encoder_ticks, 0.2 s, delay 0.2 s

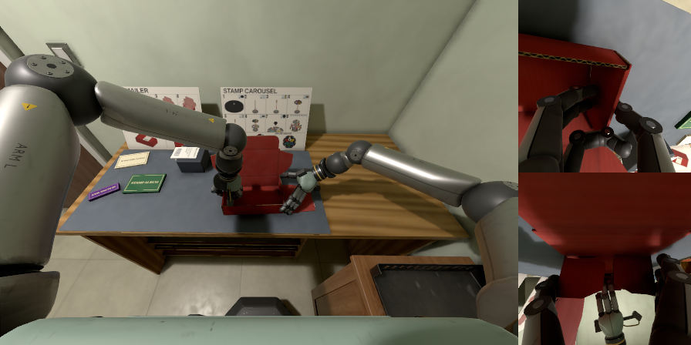R joints 69 49 -84 92 -49 28 -53, 535 -89 48, -7 78 -62, -99 -13 -4, 126, tips 0 -76 143, 23 81 143, 0 82 144, -23 83 143. L joints 109 16 -122 107 -70 -1 95, 521 127 57, 18 20 -96, -15 97 17, 22, tips 0 16 146, 23 -19 143, 0 -24 143, -23 22 97. Torso joints 736. Base. Head 0 48. Camera 134 -1 611, 67 0 -75, 0 -100 0
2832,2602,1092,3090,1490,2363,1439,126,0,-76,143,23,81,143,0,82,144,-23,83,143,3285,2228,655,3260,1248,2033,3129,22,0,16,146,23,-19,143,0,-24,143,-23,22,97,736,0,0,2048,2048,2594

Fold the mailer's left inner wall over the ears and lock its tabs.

2830,2601,1094,3095,1494,2355,1447,126,1,-75,143,23,85,141,0,86,142,-23,88,141,3284,2227,655,3260,1249,2033,3129,7,0,11,144,23,-31,145,0,-24,143,-23,22,97,736,0,0,2048,2048,2594
